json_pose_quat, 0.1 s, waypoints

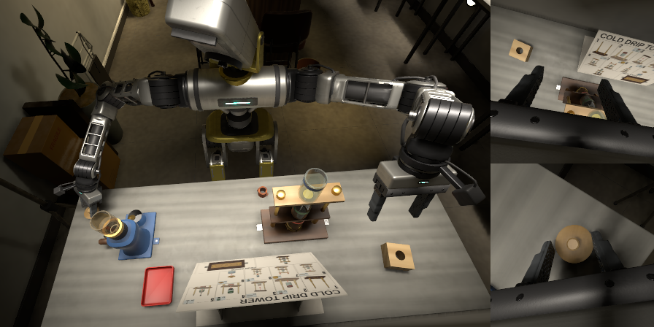R 271 -613 796, 36 -34 -87, -69 -73 0, 54. L 486 309 1224, 35 1 -94, 3 -100 0, 78. Base. Camera 642 6 1705, -52 1 -86, 5 100 -2
{"right": {"position": [0.271, -0.613, 0.796], "rotation": [0.095, 0.898, -0.357, 0.240], "gripper": 0.054}, "left": {"position": [0.486, 0.309, 1.224], "rotation": [0.003, -0.984, -0.016, -0.176], "gripper": 0.078}, "base": [0.000, 0.000, 0.000]}

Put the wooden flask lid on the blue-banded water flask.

{"right": {"position": [0.272, -0.614, 0.792], "rotation": [0.094, 0.899, -0.354, 0.241]}}
